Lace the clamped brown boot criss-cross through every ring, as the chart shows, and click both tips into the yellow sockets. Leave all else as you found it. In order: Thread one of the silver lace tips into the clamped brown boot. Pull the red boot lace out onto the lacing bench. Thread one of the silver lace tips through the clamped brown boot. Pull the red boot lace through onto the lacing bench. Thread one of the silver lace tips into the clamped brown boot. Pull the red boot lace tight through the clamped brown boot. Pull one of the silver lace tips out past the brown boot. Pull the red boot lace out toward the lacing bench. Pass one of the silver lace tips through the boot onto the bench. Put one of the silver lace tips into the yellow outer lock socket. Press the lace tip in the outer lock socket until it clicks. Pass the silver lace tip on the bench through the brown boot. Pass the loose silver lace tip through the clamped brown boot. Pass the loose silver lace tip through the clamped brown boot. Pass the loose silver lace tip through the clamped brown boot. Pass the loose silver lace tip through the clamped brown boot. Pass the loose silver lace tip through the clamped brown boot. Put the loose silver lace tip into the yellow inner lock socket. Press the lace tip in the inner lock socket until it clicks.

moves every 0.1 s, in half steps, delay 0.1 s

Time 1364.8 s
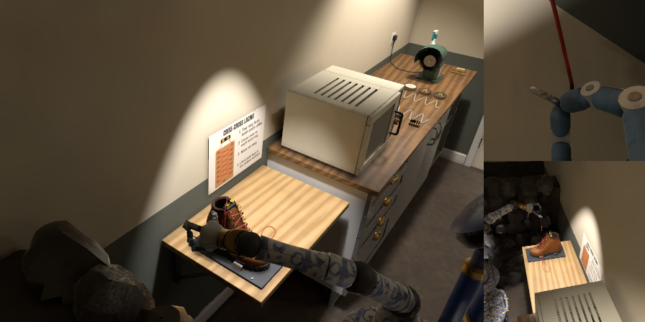C533 R465733500424534555442500419068t500391629i508501631m492501631e592729460

R466586459
R472580468500500500500
R478574474
R482572477
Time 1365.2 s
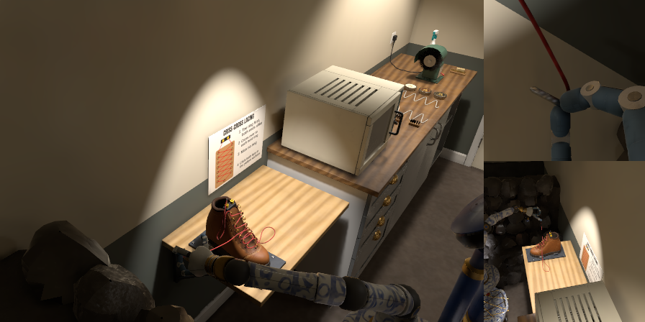C533 R458751492424534555442500419068t500391629i508501631m492501631e587739454

R486570483
R486572485
R487572487
R489570486
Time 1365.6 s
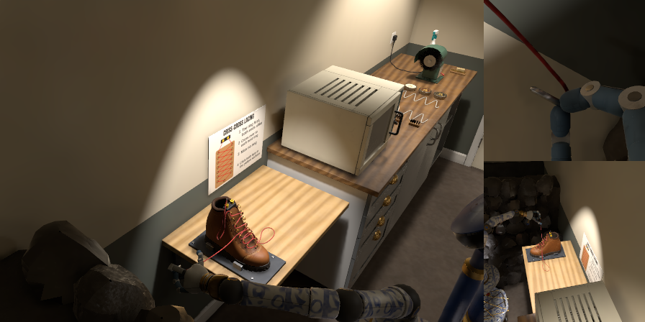C533 R455766488424534555442500419068t500391629i508501631m492501631e584746449

R491554490
R494538491
R497518497
hold
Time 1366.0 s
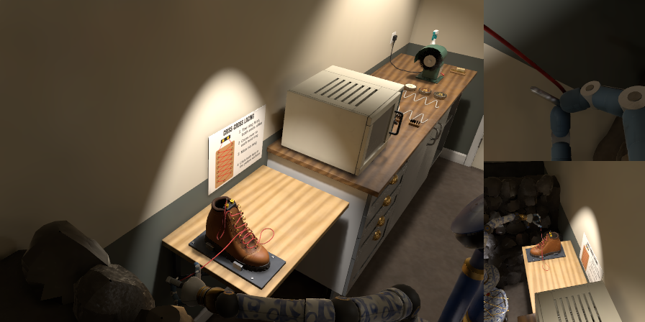C533 R453777486424534555442500419068t500391629i508501631m492501631e582753446

hold
R500500500
hold
hold
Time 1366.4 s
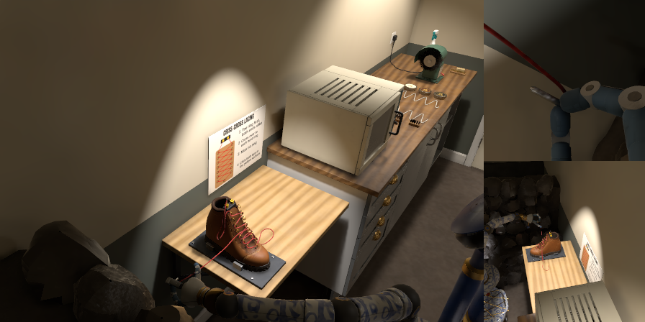C533 R453777486424534555442500419068t500391629i508501631m492501631e582753446

hold
hold
hold
hold
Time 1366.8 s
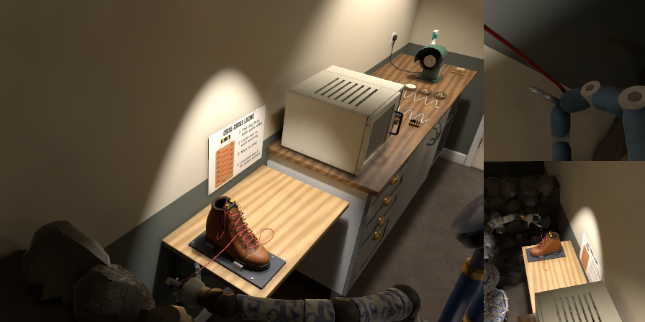C533 R453777486424534555442500419068t500391629i507501631m492501631e582753446

hold
hold
hold
hold
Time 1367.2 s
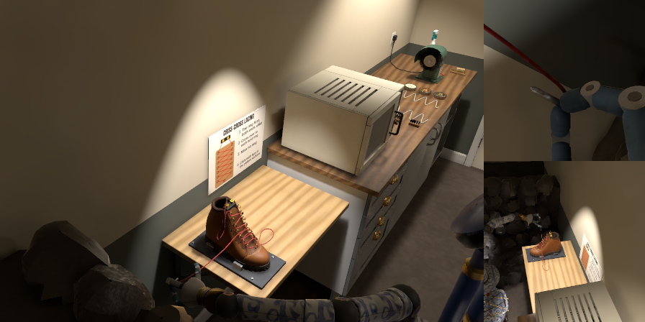C533 R453777486424534555442500419068t500391629i507501631m492501631e582753446

hold
hold
hold
hold
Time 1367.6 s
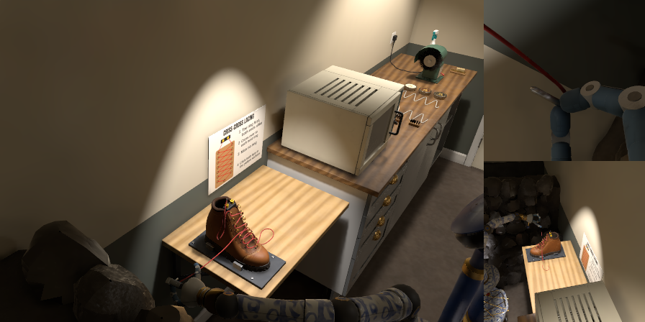C533 R453777486424534555442500419068t500391629i507501631m492501631e582753446

hold
hold
hold
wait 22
R508498508500502498500
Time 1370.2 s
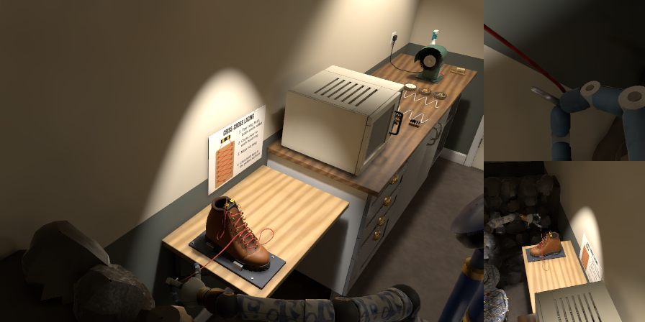C533 R453777486424534555442500419068t500391629i507501631m492501631e582753446

R519494520499506496500
R537490537496510493500
R553486549495516489500e522464499
R565484559495520487500e523460503
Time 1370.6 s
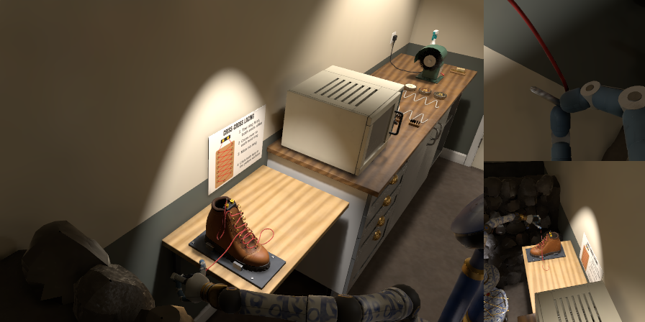C533 R458776492428538558438501422068t500391629i507501631m492501631e584750446

R568484562494522485500e522460507
R571482568494522485500e521462511
R571482568497522486500
R571482566499524486500
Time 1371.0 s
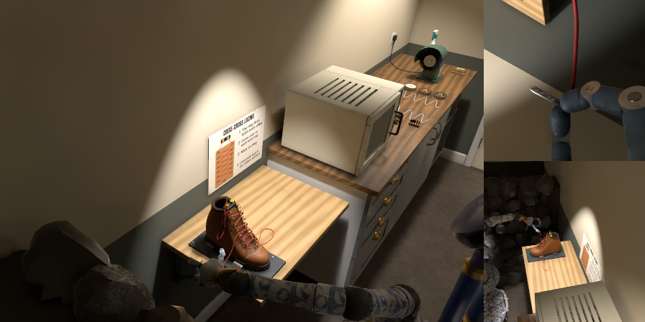C533 R473773505441547566427505431068t500391629i507501631m492501631e589742447

R569482566499524486500
R562486566499522488500
R555490561500518492500
R541496554501514494500
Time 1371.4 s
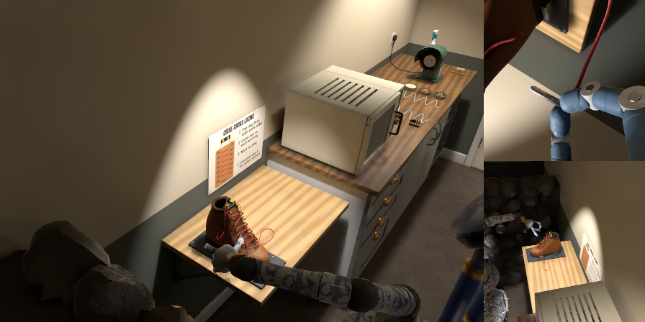C533 R487770519456552573419511443068t500391629i507501631m492501631e592736450

R532500548
R523504546500504498500
R521506544
R519508545
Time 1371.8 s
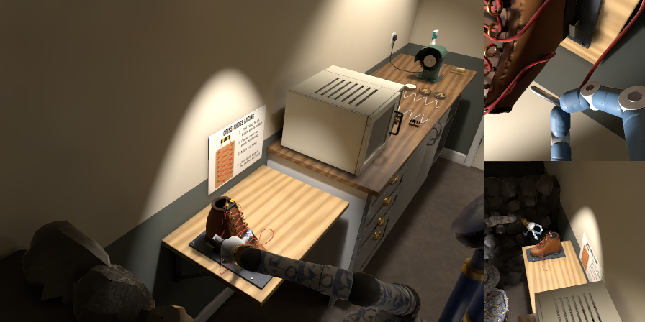C533 R493770529461553575416513447068t500391629i507501631m492501631e593733452

R518508543
R515506538
R511504528
R506502517
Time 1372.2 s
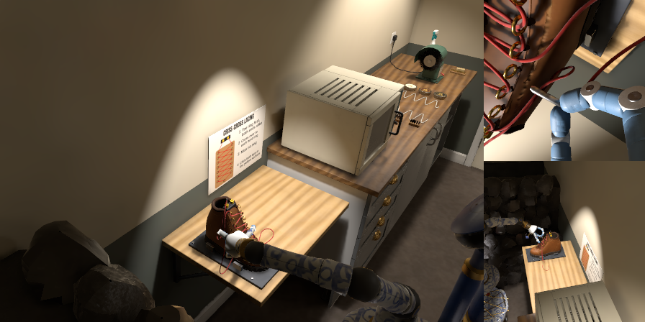C533 R496772537461553575416513447068t500391629i507501631m492501631e594731455

hold
R500500500
hold
hold
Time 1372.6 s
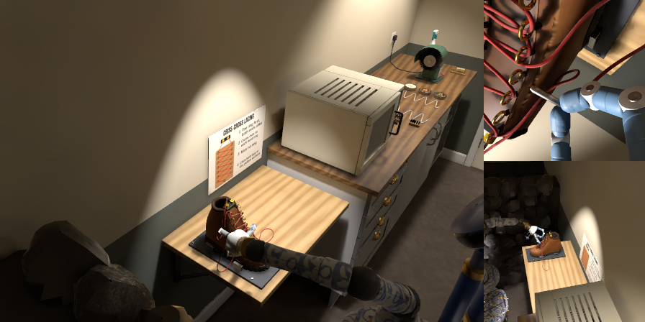C533 R497772539461553575416513447068t500391629i507501631m492501631e594730456

hold
hold
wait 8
R503500505501500498500
R506502509503498495500
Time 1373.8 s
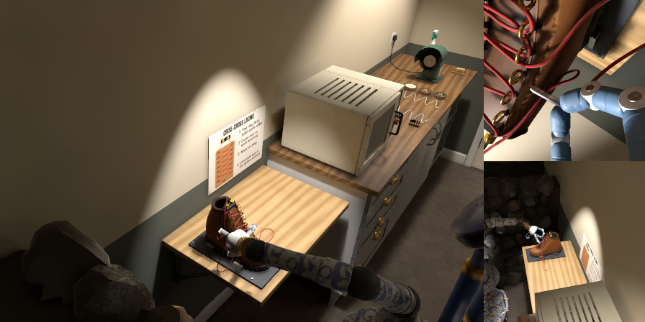C533 R497772539461553575416513447068t500391629i507501631m492501631e594730456

R509504512503498493500
R509504510503498495500
R506502507
hold
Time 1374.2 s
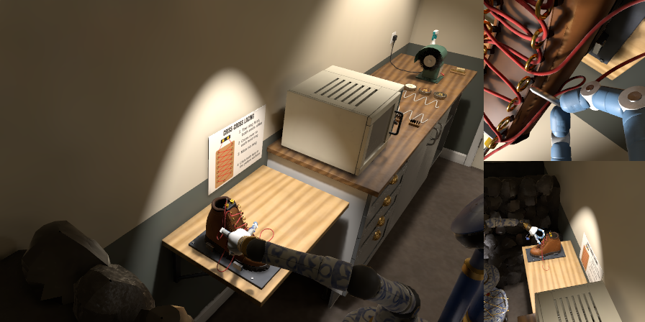C533 R498773541462552576418518446068t500391629i507501631m492501631e594730456

hold
hold
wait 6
R501498504500500498500
R503498505
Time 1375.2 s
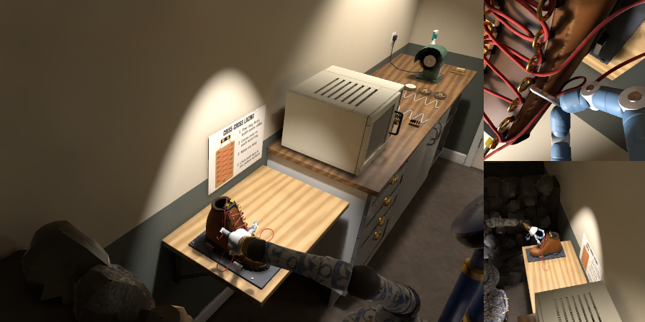C533 R498773541462552576418518446068t500391629i507501631m492501631e594730456

R506498509
R508498508
R508498508
R508498508e501498498
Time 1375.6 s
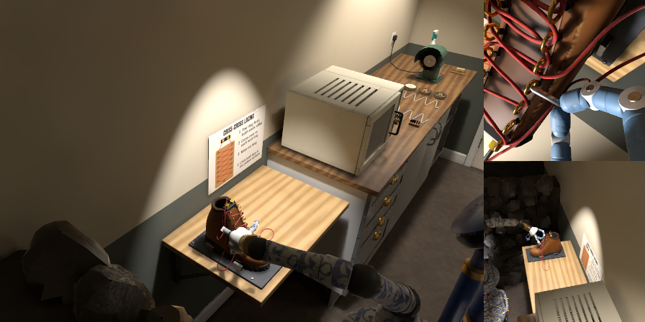C533 R499773542462553576418518446068t500391629i507501631m492501631e594729457

R500500500
R498500499
hold
hold
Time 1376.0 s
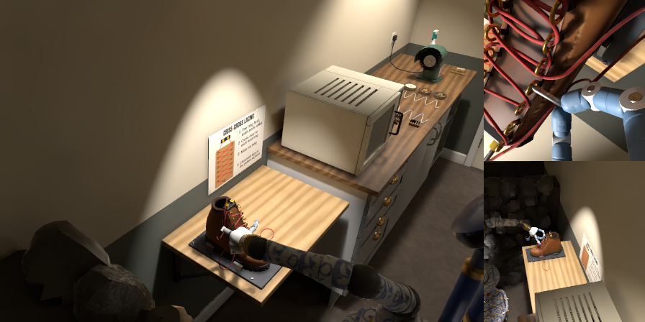C533 R500773542462553576418518446068t500391629i507502631m492502631e594729457

hold
hold
hold
hold
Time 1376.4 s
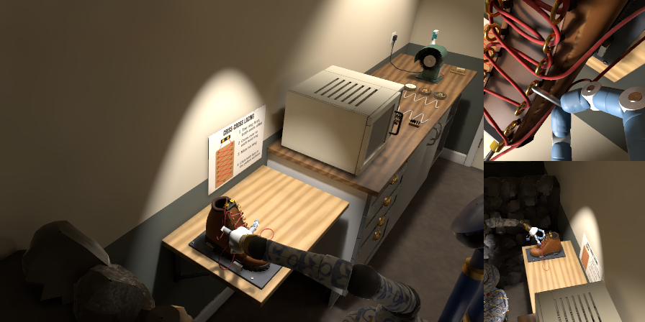C533 R500773542462553576418518446068t500391629i507501631m492501631e594729457

hold
hold
hold
hold
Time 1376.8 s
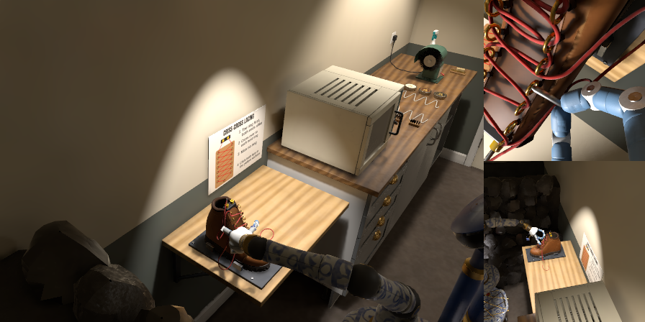C533 R499773542462553576418518446068t500391629i507501631m492501631e594729457

hold
hold
hold
hold
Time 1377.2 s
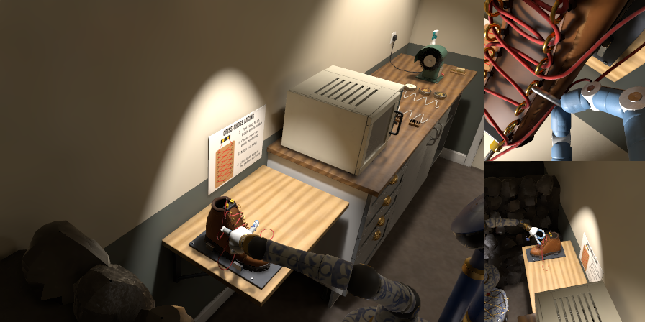C533 R499773542462553576418518446068t500391629i507501631m492501631e594729457

hold
hold
hold
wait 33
R500500498498494499500
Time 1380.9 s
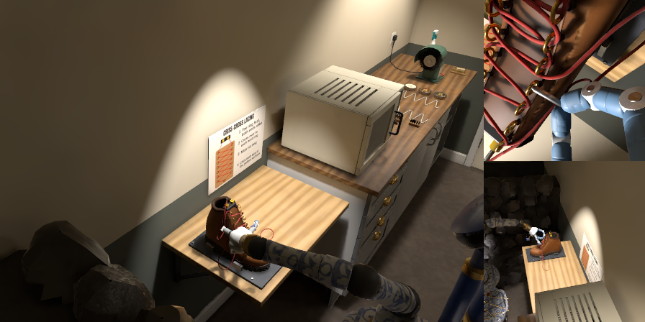C533 R499773542462553576418518446068t500391629i507501631m492501631e594729457

R500500498498488499500
R501498498497480497500
R499498494497472495500
R499498496497474497500
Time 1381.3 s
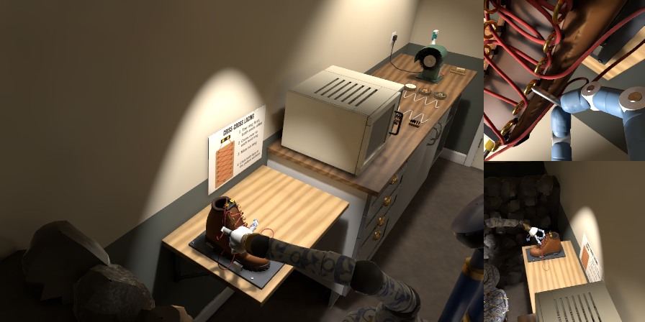C533 R499773542457554572422519440068t500391629i507501631m492501631e597726459

R499500496498482499500
hold
hold
hold
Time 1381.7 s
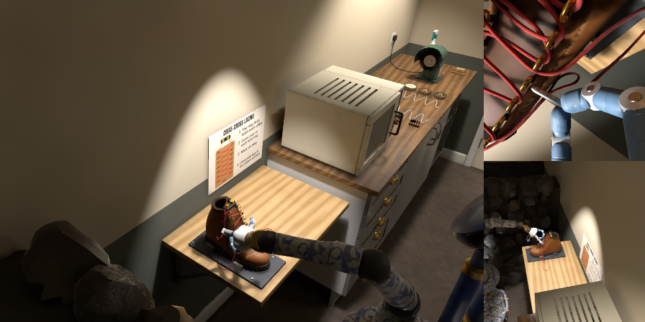C533 R499772541449556565432519430068t500391629i507501631m492501631e601720463

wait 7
R503500503
R506500507
R508500508
R508498508
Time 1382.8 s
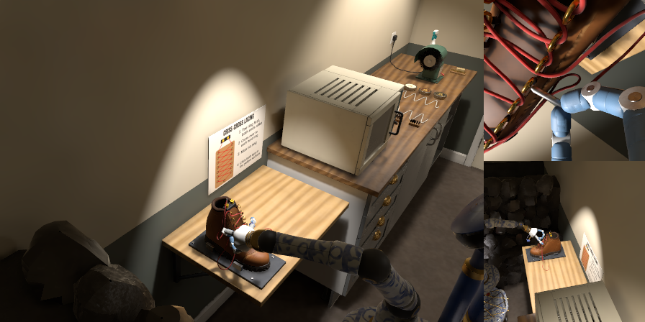C533 R499773541449556565432519430068t500391629i507501631m492501631e601720463

R508498508
R508498508
R508498506
R505498505
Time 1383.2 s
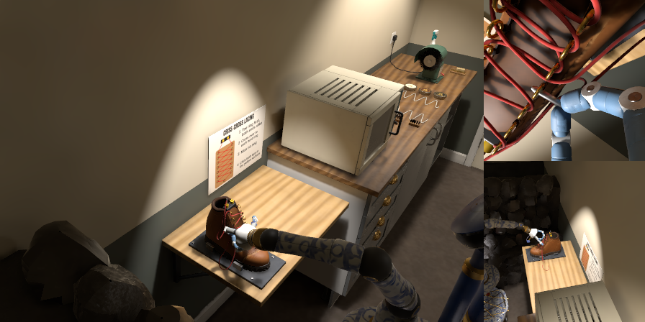C533 R501772543449556565432519430068t500391629i507501631m492501631e602719464

R503500503
hold
hold
hold
